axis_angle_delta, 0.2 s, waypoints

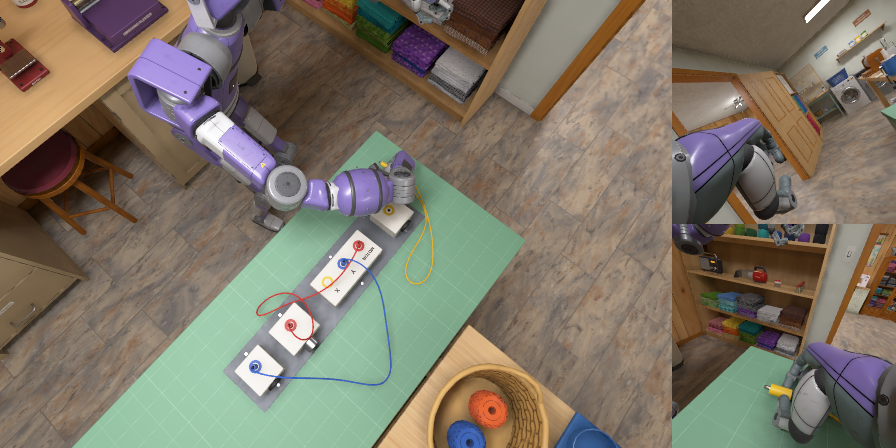R 536 -31 6, -40 12 -91, 28 96 0, 1, tips 18 34 105, 19 58 107, 7 43 70, -10 40 62. L 536 328 227, 53 0 -85, -85 0 -53, 10, tips 17 -29 106, 18 -65 108, 7 -44 74, -10 -40 66. Base. Camera 593 -582 1066, -12 29 -95, 93 36 -1

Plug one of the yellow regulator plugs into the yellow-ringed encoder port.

right position: 0.3 -0.7 2.7; rotation: -0.45 -0.88 -0.15 6.8; gripper: 0.0; thumb: 0.0 0.2 0.0; index: 0.0 -0.4 -0.1; middle: 0.0 0.0 -0.3; ring: 0.0 0.0 -0.3
left position: 0.0 0.0 0.0; gripper: 1.0; thumb: 0.0 0.1 0.0; index: 0.0 0.0 0.0; middle: 0.0 0.0 -0.1; ring: 0.0 0.0 0.0
base: 0.0 0.0 0.0
